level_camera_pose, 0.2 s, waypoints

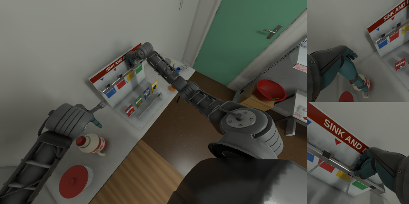R -165 546 607, -15 98 12, -78 -19 60, 1, tips 15 39 124, 24 55 125, 7 55 125, -10 43 56. L -285 451 159, 0 100 0, 79 0 -61, 96, tips 15 12 123, 21 -106 124, 4 -106 125, -13 -107 122. Camera 872, 0 88 48, 100 0 0
R459636402485598512422481560001t500500500i500500500m500500500r500500500 L429613290500600500579500439096t500500500i500500500m500500500r500500500

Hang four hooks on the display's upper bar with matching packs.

R459638402485598512422481560000t501513495i499493498m499494497
